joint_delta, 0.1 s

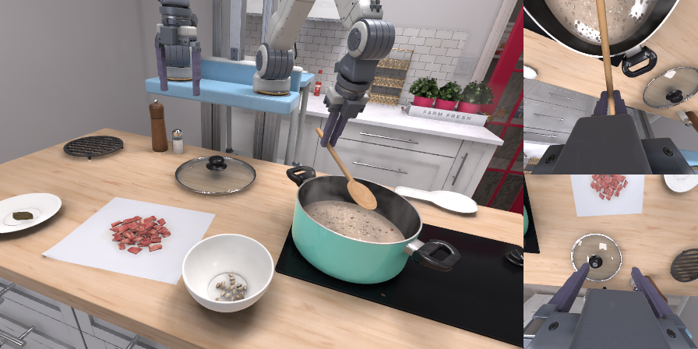R joints -34 17 104 0 59 34, 608 38 1179, 0 0 -100, 0 -100 0, 80. L joints 38 32 102 -3 66 -6, 554 415 1092, -29 -16 -94, 50 -86 0, 11. Torso joints 836. Camera 1221 440 1321, -85 -24 -46, -31 95 8

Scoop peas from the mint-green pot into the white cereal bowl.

L500500500500499500489
